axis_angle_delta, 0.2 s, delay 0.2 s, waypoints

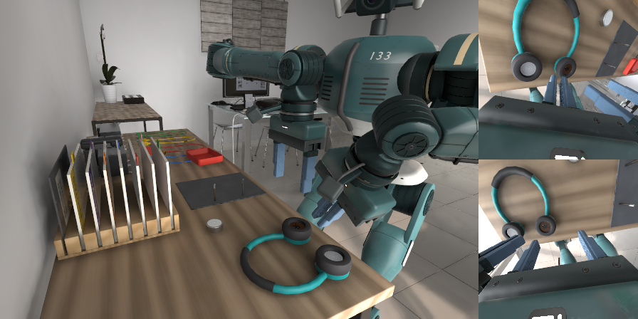R 401 58 898, -1 0 -100, -18 -98 0, 76. L 423 152 862, -10 -50 -86, -19 -84 51, 8. Base. Camera 790 375 1105, -59 -74 -33, -78 62 2

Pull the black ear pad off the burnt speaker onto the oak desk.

right position: 0.3 2.5 -4.0; rotation: -0.08 -0.31 -0.95 1.6
left position: 0.0 0.0 -0.4; rotation: 0.32 -0.49 0.81 0.2; gripper: 0.0
base: 0.0 0.0 0.0
